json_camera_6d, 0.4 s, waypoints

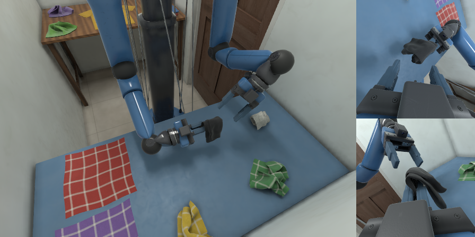R 112 25 672, 94 -32 13, 34 91 -25, 10. L 188 -26 646, -59 67 45, -79 -59 -15, 69. Base. Camera 1444, 2 -61 -79
{"right": {"position": [0.112, 0.025, 0.672], "rotation": [0.042, -0.285, -0.958, 0.340, 0.905, -0.255], "gripper": 0.010}, "left": {"position": [0.188, -0.026, 0.646], "rotation": [-0.167, 0.448, -0.878, -0.793, -0.591, -0.151], "gripper": 0.069}, "base": [0.000, 0.000, 0.000]}

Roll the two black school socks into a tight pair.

{"right": {"position": [0.113, 0.026, 0.676], "rotation": [0.066, -0.296, -0.953, 0.329, 0.908, -0.260], "gripper": 0.005}, "left": {"position": [0.180, -0.024, 0.646], "rotation": [-0.369, 0.367, -0.854, -0.805, -0.585, 0.096], "gripper": 0.069}, "base": [0.000, 0.000, 0.000]}
